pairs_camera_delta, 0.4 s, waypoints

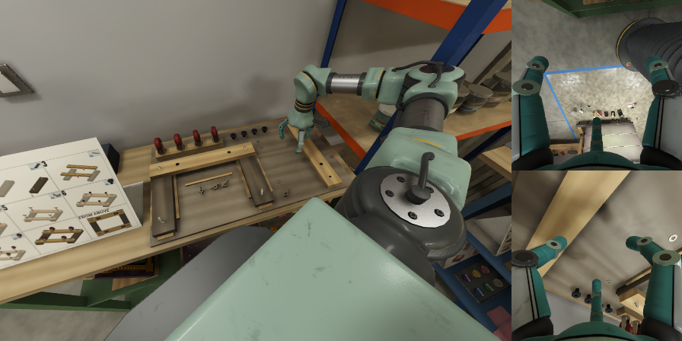R 159 -119 750, -1 61 79, -85 41 -32, 96, tips 0 -57 147, 48 28 147, -48 28 146. L -510 279 189, 0 61 79, 74 -53 41, 142, tips 0 82 147, 71 -41 147, -71 -41 147. Base. Head -42 52. Camera 603, 0 -61 -79

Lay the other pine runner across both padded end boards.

R: position x=+59 y=-4 z=+18 rotation rx=-0.1 ry=+8.2 rz=+9.7 grip=+1 thumb thumb_x=+0 thumb_y=-1 thumb_z=+0 index index_x=+0 index_y=+1 index_z=+0 middle middle_x=+1 middle_y=+1 middle_z=+0 | L: position x=+0 y=+0 z=+0 rotation rx=+0.0 ry=+0.0 rz=+0.0 | base forward=+0 left=+0 turn_left=+0.0 | head pan=+0.3 tilt=+0.0
